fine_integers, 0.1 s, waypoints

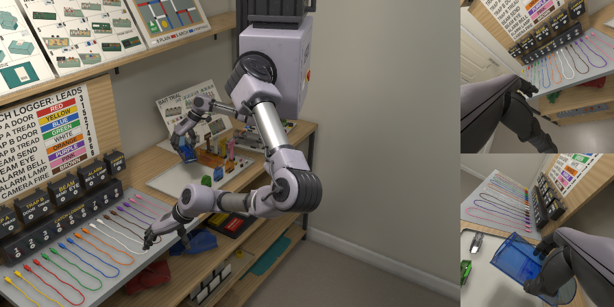R 454 -276 163, 0 0 -100, 74 67 0, 50, tips 16 13 125, 23 77 126, 5 77 125, -13 77 122, -34 74 109. L 246 376 204, 0 0 -100, -100 0 0, 96, tips 15 12 123, 26 -105 124, 5 -106 125, -16 -106 122, -40 -102 103. Base. Camera -222 1272 1060, 25 -84 -49, -96 -28 -2
45408,-27577,16341,12724,28706,-25,4960,1553,1263,12460,2323,7738,12557,500,7708,12542,-1345,7682,12163,-3381,7445,10941,24560,37648,20401,22191,-22203,23,9600,1503,1196,12309,2592,-10541,12444,500,-10618,12530,-1611,-10632,12169,-3972,-10201,10319,0,0,0

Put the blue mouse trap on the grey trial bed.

43416,-32609,16528,16586,26699,7,3526,1630,2839,12271,2229,6842,12435,500,7281,12487,-1342,7555,12148,-3328,7370,10943,24562,37676,20410,22216,-22216,1,9600,1500,1194,12310,2592,-10540,12445,500,-10616,12531,-1611,-10632,12169,-3972,-10201,10319,-2,-25,0
